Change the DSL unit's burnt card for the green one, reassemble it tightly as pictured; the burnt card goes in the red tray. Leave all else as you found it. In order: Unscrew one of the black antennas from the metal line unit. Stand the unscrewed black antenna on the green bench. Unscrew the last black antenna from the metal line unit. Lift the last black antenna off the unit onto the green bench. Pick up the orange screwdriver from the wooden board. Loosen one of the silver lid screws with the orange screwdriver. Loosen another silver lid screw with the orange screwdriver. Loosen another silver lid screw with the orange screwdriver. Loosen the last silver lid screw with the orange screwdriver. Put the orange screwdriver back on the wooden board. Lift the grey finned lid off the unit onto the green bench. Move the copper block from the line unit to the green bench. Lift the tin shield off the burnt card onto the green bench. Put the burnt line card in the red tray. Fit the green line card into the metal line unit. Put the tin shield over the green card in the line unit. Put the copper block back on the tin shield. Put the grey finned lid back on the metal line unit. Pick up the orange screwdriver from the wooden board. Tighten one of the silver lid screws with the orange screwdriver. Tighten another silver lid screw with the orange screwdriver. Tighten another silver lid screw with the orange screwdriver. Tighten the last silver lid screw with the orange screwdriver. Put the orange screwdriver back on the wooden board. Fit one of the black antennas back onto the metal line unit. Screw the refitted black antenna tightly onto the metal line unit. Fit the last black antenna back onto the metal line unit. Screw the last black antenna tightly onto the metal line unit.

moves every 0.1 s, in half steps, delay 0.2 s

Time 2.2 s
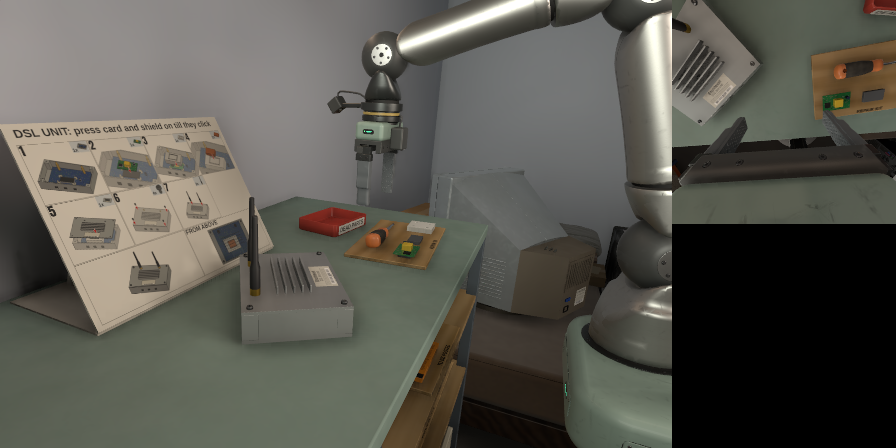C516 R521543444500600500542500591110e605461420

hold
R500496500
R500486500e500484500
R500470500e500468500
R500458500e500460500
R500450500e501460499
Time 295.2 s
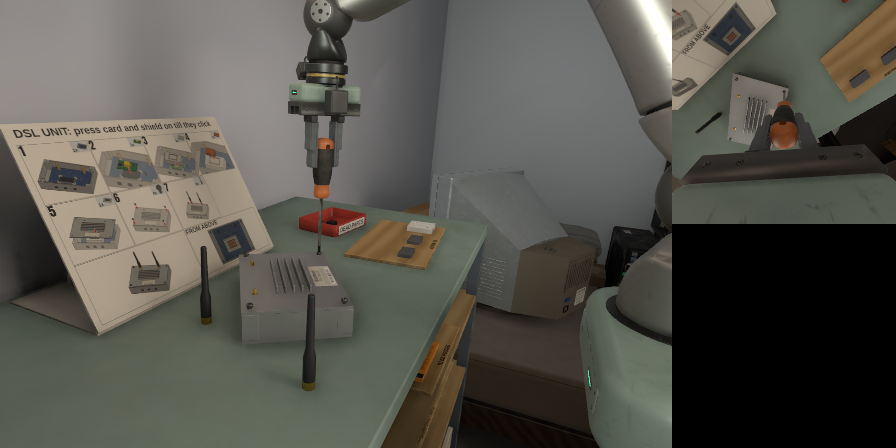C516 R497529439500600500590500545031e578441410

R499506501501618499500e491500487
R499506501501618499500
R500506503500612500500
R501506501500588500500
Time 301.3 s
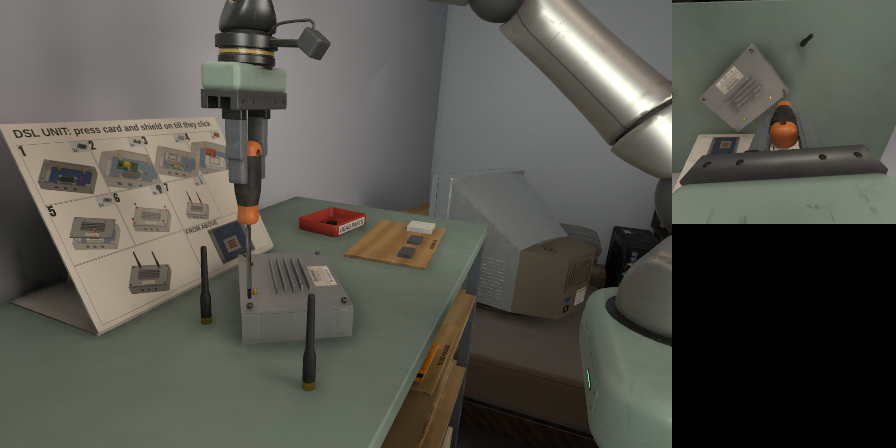C516 R476526385500600500464500407031e557460422

R503508500500612500500e505476473
R501508499499616499500
R501508499499616499500
R501508499499616499500
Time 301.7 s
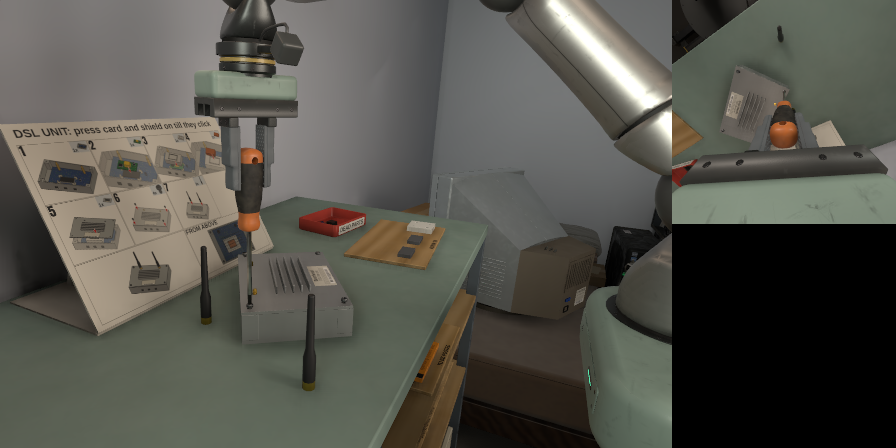C516 R476528384500600500419500442031e559456418

R501508499500616500500
R500508497500616500500e504482469
R500508497500616500500e503486470
R500506497500616500500e504486469
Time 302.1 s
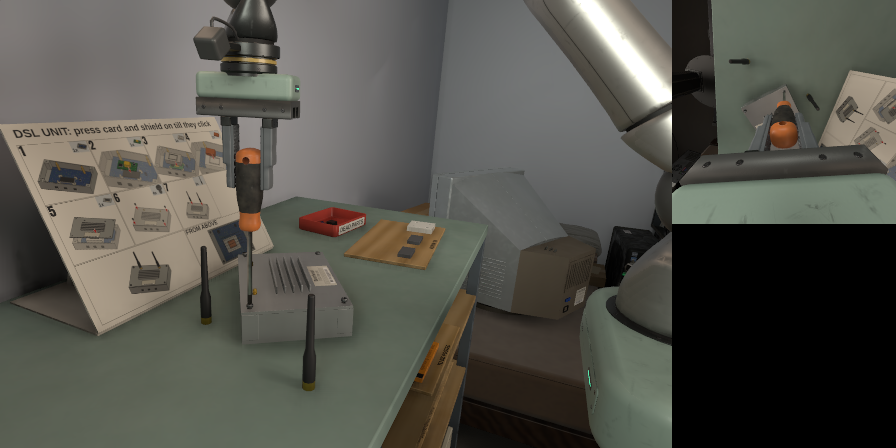C516 R476528384500600500403500525031e561450410

R500506497500616500500
R499506499500616500500
R499506499499616501500
R499506499499616501500
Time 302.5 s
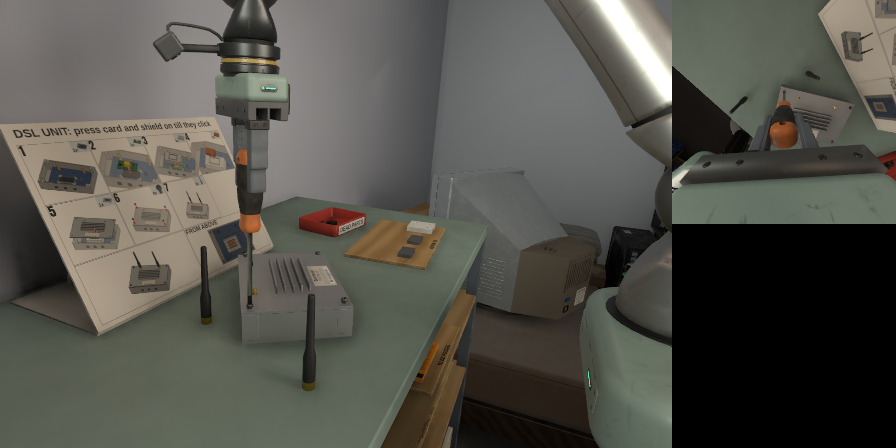C516 R476528384500600500448500585031e562447403

R499506499500616500500
R497506500500616500500
R497506500500616500500e498496480
R497506500500616500500
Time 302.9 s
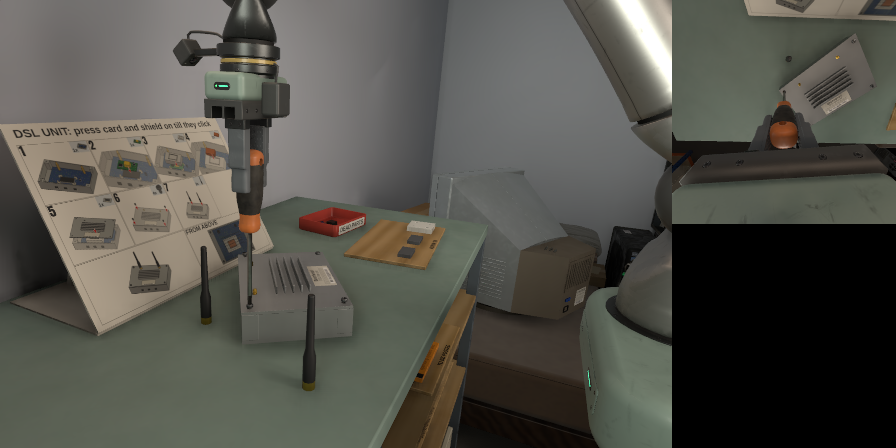C516 R476528384500600500543500590031e562444396

R497506500500616500500
R499506501500616500500
R499506501500616500500
R499506501500616500500
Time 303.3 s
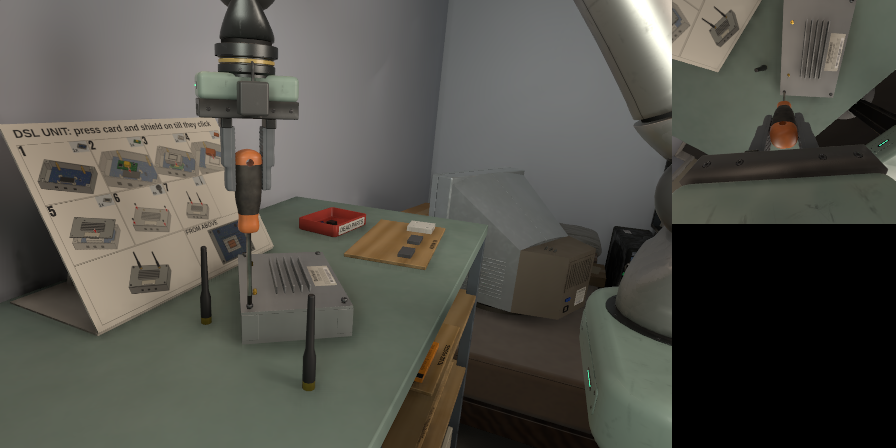C516 R476528384500600500597500525031e562443391

R499504501501616499500
R499500501500604500500
R500492500501534501500
R501484499501456501500e505498512
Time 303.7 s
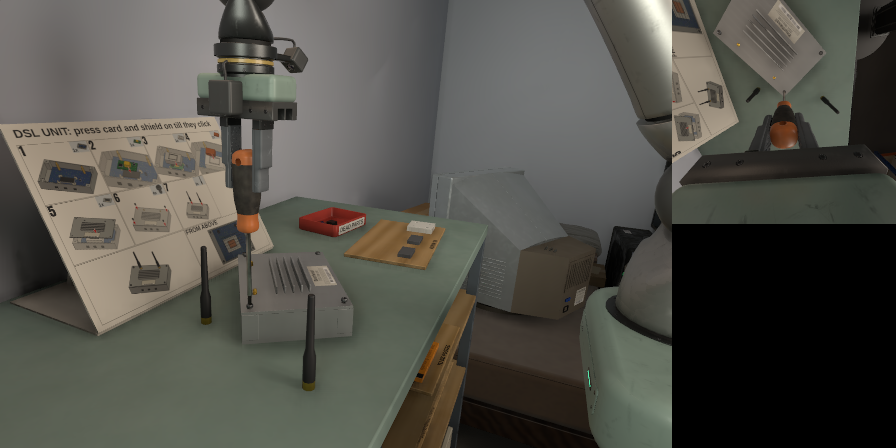C516 R475528384500600500581500442031e562443385

R501486499500410500500e503500524
R500496500500392500500
R501500499500384500500
R503500500500382500500
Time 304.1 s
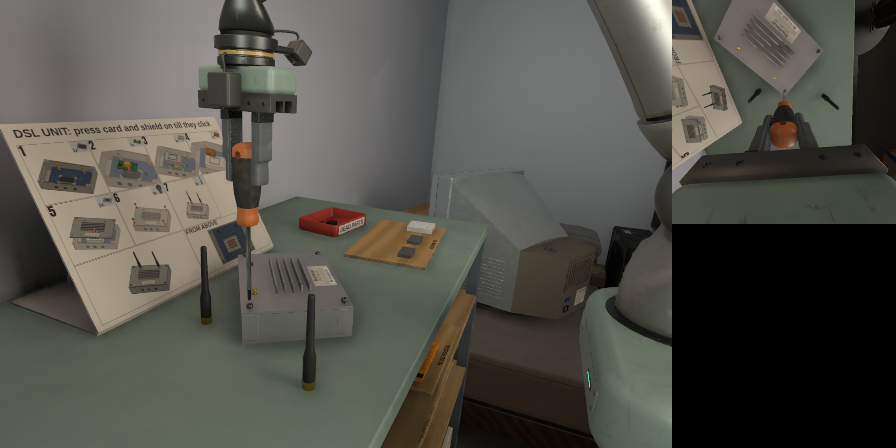C516 R476526384499600500589501455031e563442387

R503500500500384500500
R501502499501384499500
R501500501501382499500e497508530
R501500501499382499500
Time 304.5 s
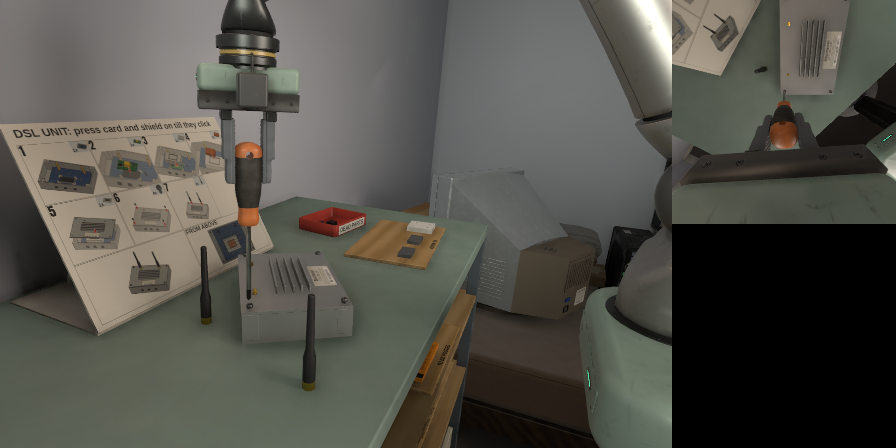C516 R476526384499600500591501541031e563443391

R501500501499382499500
R500500500500382500500
R501500501500384500500
R503500503500384500500e499512534
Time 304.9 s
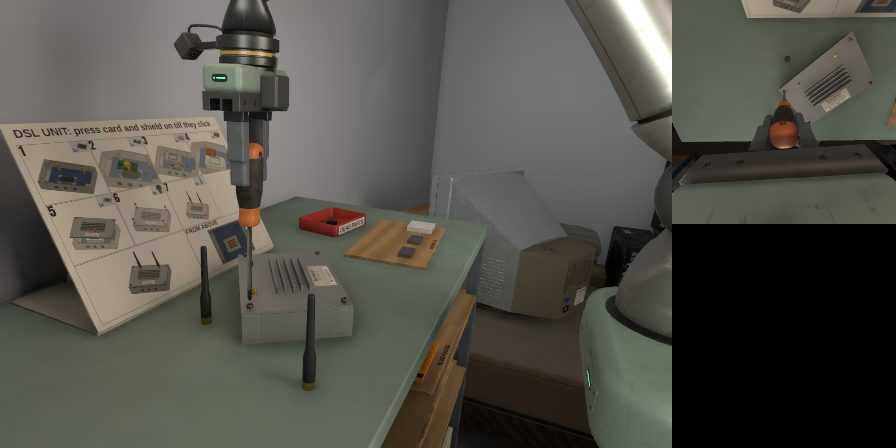C516 R476526384500600500525500597031e563444397

R501500501500382500500
R500502503500382500500
R499502501500384500500
R499500501500384500500
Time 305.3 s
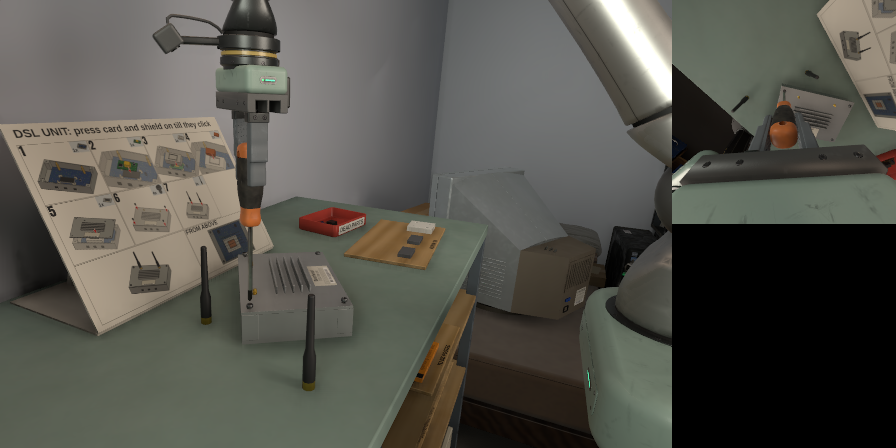C516 R476526384500600500440500580031e562447404

R499500501500382500500e493524539
R499500501500382500500
R497502500500382500500
R499500499500390500500
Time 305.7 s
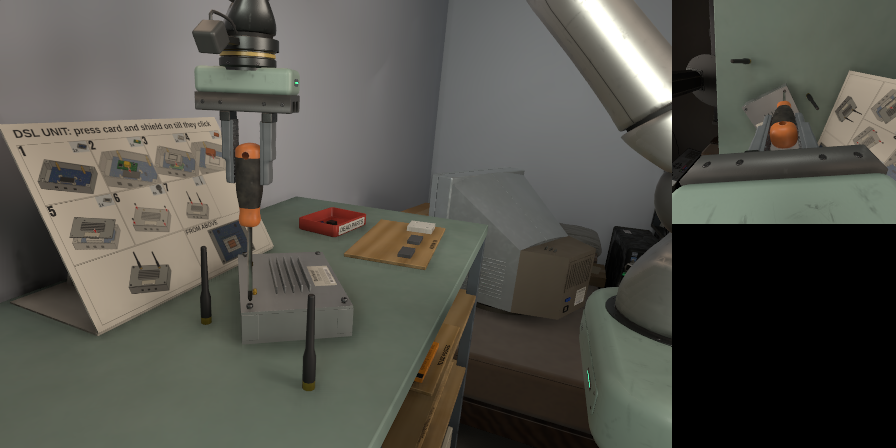C516 R476526384500600500400500502031e561451411

R500500500500432500500
hold
R499500499
hold
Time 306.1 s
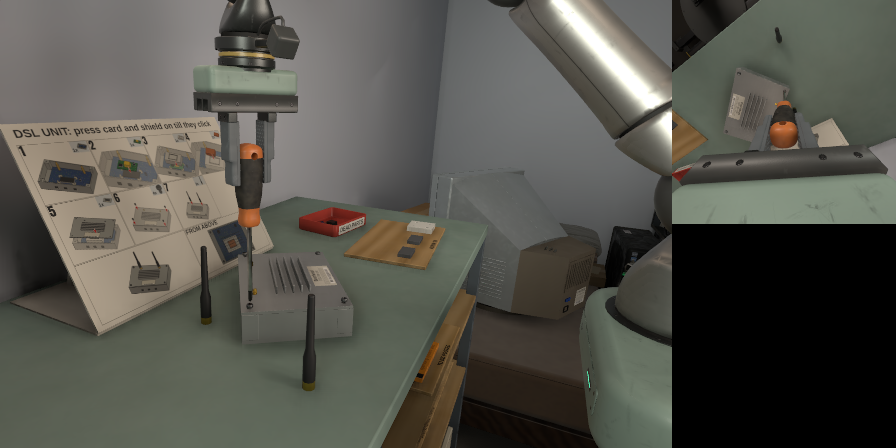C516 R476527385500600501425501434031e559456417

R500502500
R501508499
R499516499500498500500
R499512499
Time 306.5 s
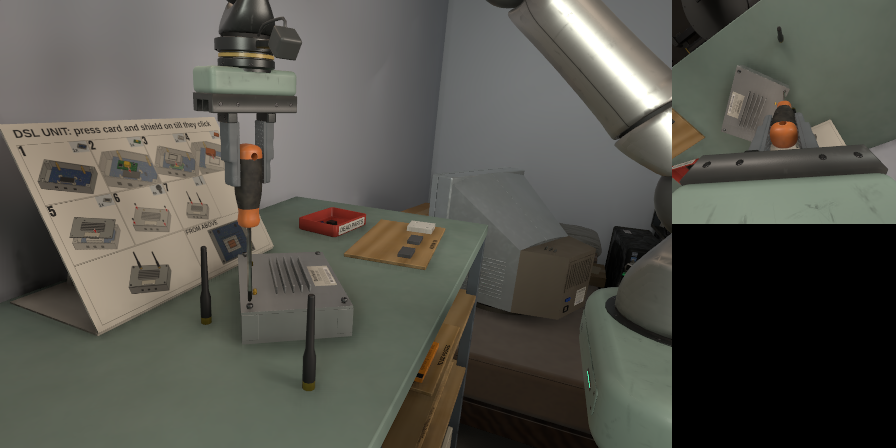C516 R476527384500600501425501434031e559456417

R500506500
hold
hold
hold
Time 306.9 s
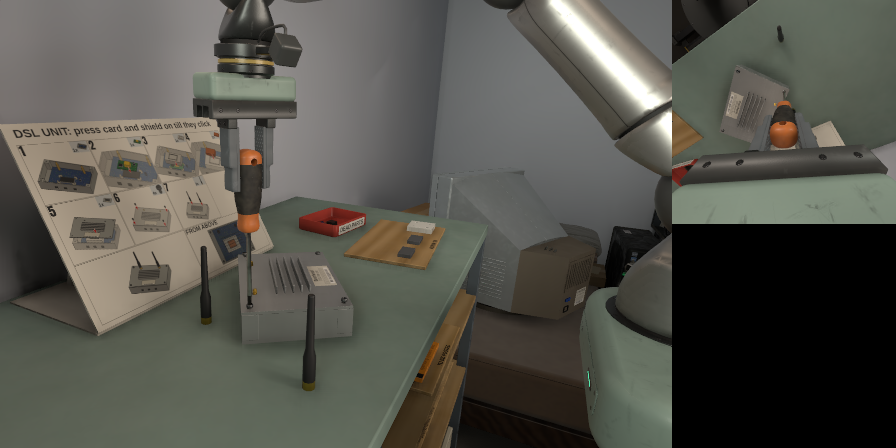C516 R476528384500600501426501433031e558456417

R501506501499550499500e503494494
R501506501497598500500
R503506500500614500500
R503506497500614500500
R501506499500616500500
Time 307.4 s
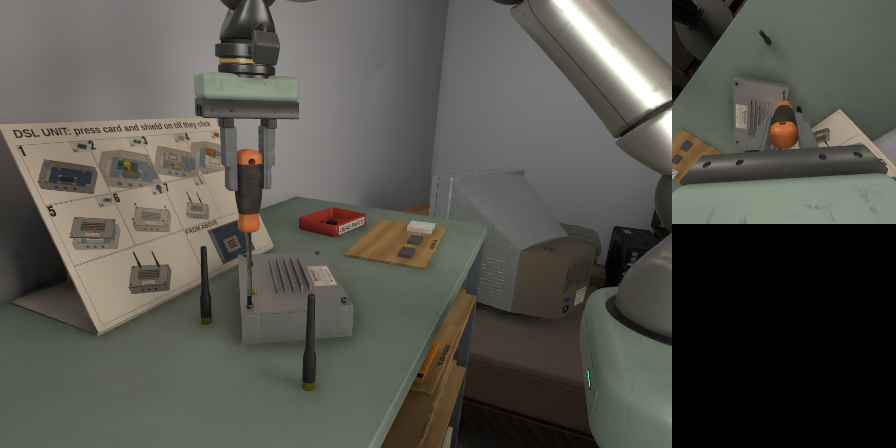C516 R476528385500600500407500464031e559454415

R501506499500616500500e503484470
R500506497499616499500
R500506497500616500500
R500506497500616500500
